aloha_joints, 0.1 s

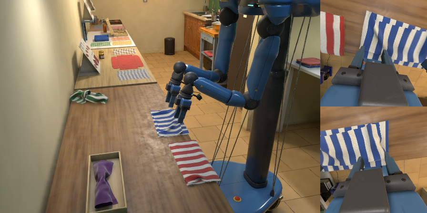R joints -17 0 116 -5 -100 14, 465 -114 878, 28 1 -96, 3 -100 0, 62. L joints -21 1 114 -6 -100 21, 465 95 877, 28 1 -96, 3 -100 0, 51. Torso joints 688. Base. Camera 806 1322 1540, -17 -89 -42, -98 20 -2
[-0.363, 0.015, 1.996, -0.108, -1.746, 0.361, 0.54, -0.301, -0.004, 2.019, -0.079, -1.740, 0.249, 0.66, 0.688, 0.000, 0.000, 0.000]

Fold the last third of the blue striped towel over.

[-0.339, 0.013, 1.944, -0.105, -1.684, 0.335, 0.42, -0.324, 0.008, 1.951, -0.085, -1.678, 0.281, 0.53, 0.688, 0.000, 0.000, 0.000]
